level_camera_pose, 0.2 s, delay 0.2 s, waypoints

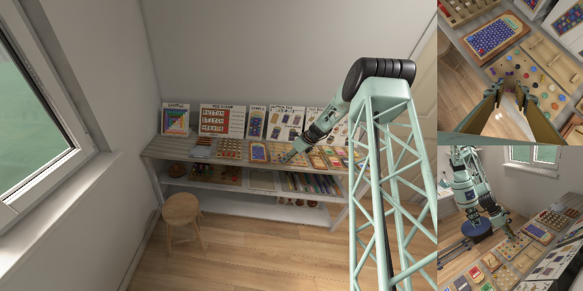R 481 775 903, -22 92 32, 84 0 55, 33. Base. Camera 821, 0 59 81, 100 0 0
R620694476478592532584500555033 B500500500

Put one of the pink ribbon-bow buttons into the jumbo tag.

R620694476478592533584500555024 B500501500
